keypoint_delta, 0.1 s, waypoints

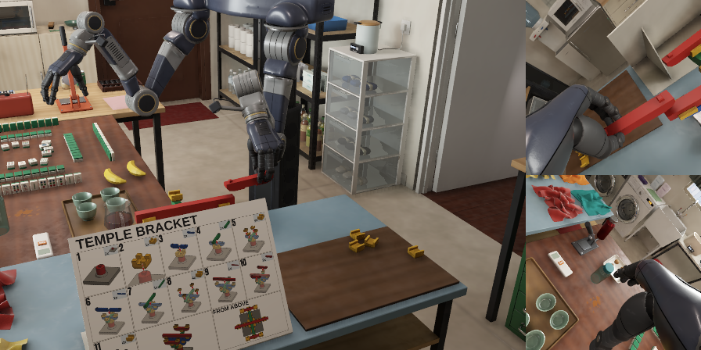R -588 519 1664, 0 100 0, -68 0 -73, 96, tips 15 -12 123, 21 106 124, 4 106 125, -13 107 122, -28 104 102. L 2 610 1306, 1 100 -2, -42 2 91, 13, tips 15 -33 124, 23 -61 126, 6 -61 125, -10 -43 56, -22 -42 51. Base. Camera 837, 1 42 91, 100 -1 0

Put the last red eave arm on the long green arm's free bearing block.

R500500500500500499500500499 L449499514503500491493502514t501484495i499508498m500508497r500500500l501501501 B500500500
